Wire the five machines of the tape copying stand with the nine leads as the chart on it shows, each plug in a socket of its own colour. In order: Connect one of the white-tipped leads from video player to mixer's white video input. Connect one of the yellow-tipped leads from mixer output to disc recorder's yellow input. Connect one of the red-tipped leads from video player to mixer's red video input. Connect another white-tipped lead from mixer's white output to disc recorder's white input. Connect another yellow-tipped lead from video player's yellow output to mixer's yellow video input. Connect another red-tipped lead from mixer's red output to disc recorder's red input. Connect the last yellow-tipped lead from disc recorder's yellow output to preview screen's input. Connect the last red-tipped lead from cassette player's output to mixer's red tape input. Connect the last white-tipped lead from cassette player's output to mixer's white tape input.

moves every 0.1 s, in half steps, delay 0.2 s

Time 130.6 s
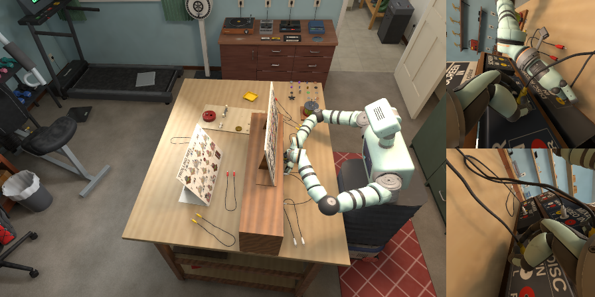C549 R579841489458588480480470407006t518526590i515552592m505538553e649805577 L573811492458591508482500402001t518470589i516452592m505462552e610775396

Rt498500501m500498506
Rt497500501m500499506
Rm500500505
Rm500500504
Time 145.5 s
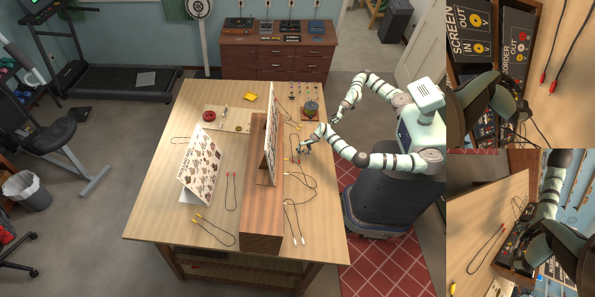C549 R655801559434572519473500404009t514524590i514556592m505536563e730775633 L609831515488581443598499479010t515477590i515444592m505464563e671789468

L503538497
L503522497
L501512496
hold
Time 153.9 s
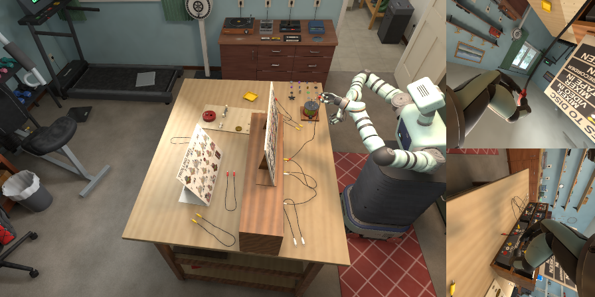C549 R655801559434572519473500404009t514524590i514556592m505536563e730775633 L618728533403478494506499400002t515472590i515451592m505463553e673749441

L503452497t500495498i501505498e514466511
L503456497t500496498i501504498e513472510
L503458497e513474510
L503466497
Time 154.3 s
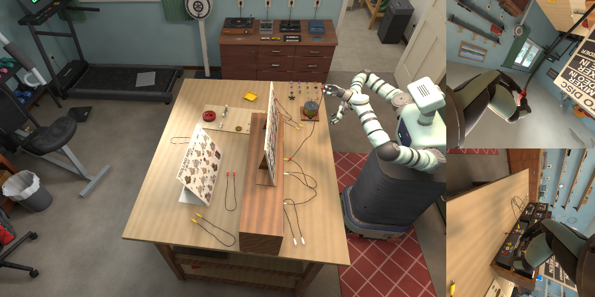C549 R655801559434572519473500404009t514524590i514556592m505536563e730775633 L618715533403475495506499400002t515472590i515452592m505463553e676742442

L504484496
L509506489
L513530479501500496500
L520550466500500492500
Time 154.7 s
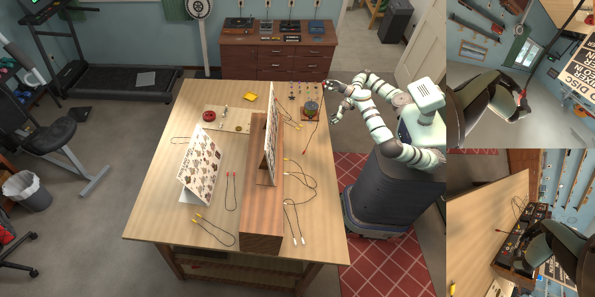C549 R655801559434572519473500404009t514524590i514556592m505536563e730775633 L619709533403475495505499400002t515472590i516452592m505463553e678737443

L524562456500500489500t500495498
L527568451502500484500t501494498i501506497
L527574448502500479500t501493497
L525580448502500473500t501492497i501507496e512512446
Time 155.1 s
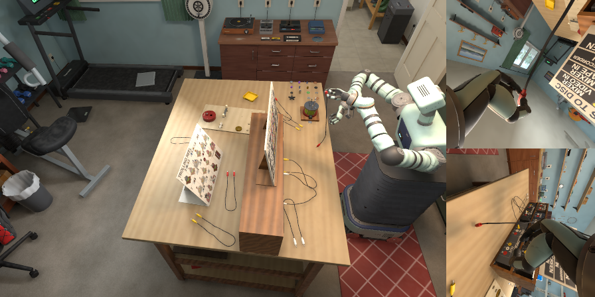C549 R655801559434572519473500404009t514524590i514556592m505536563e730775633 L623721525402482495505499400002t515472590i516452592m505463553e678741435

L523582446502500470500t501491496i501508495e516508451
L523584446502500467500t501490496i502509495
L523586446502500465500
L523586446500500463500
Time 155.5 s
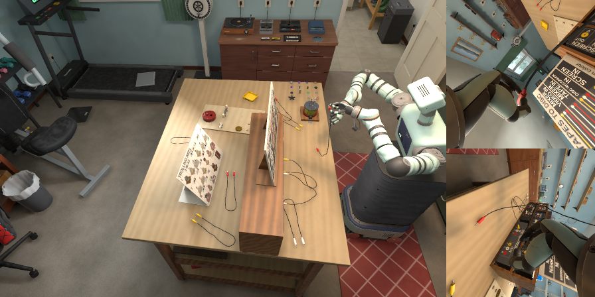C549 R655801559434572519473500404009t514524590i514556592m505536563e730775633 L628739514400501496504500400002t515472590i515452591m505463553e680745422

L523588446500500463500
L523586446502500465500
L523586446502498465500
L522588448502498465500
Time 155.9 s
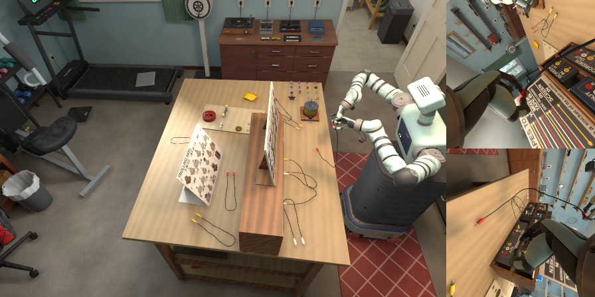C549 R655801558434572519473500404009t514524590i514556592m505536563e730775633 L633759503404527496504500400001t514471590i519452592m505463553e685749410

L522588448502500465500
L522586448500502466500e536510459
L522584448500500466500e536504465
L522576454500500469500e531506469
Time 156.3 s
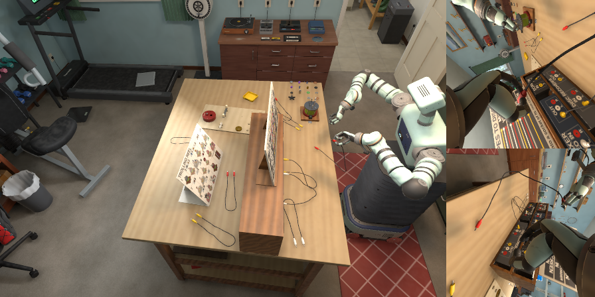C549 R655801558434572519473500404009t514524590i514556592m505536563e730775633 L638779491414551497504500400001t514471590i519452592m505463553e691754399

L517566461500500472500t503492496i499510494e524508476
L514550472500500480500
L509532483500500489500
L504516493500500494500t502494498i498507496
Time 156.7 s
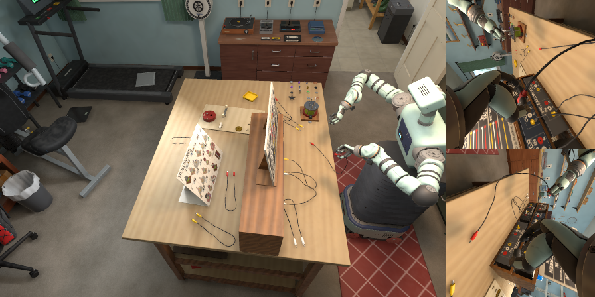C549 R655801558434572519473500404009t514524590i514556592m505536563e730775633 L642795481427568497504500400001t515471590i519452592m505463553e699756392

L504504499500500497500t502497499i497504498
hold
Lt501496498
Li500504498
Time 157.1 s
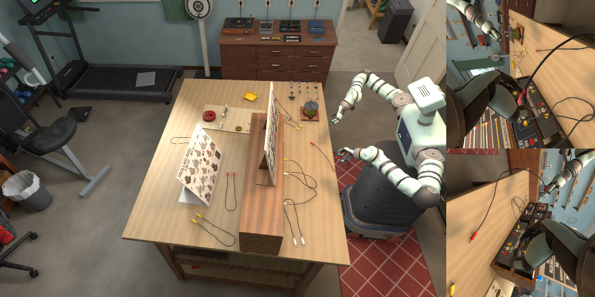C549 R655801558434572519473500404009t514524590i514556592m505536563e730775633 L643797480430571497504500400002t516472591i516452592m505463553e700757390

hold
hold
hold
hold
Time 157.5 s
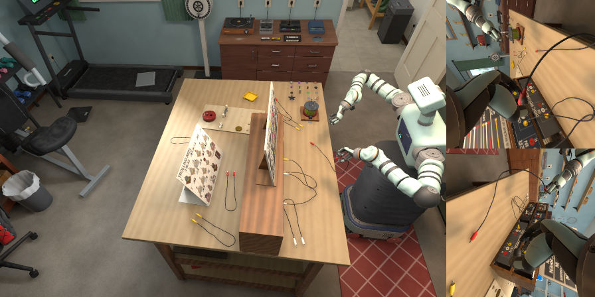C549 R655801558434572519473500404009t514524590i514556592m505536563e730775633 L643797480430571497504500400002t517472591i515452592m505463553e700757390

L503504503
R503502503
L501502501
hold
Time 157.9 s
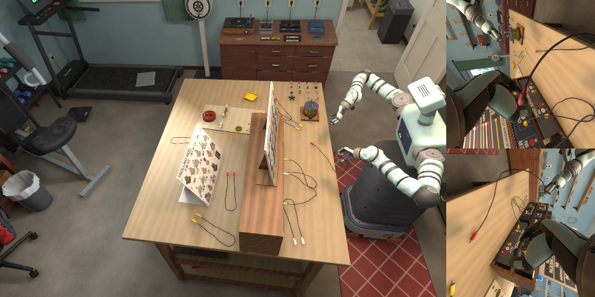C549 R655801558434572519473500404009t514524590i514556592m505536563e730775633 L643798480430571497504500400002t517472591i515452592m505463553e700757391

hold
hold
hold
hold
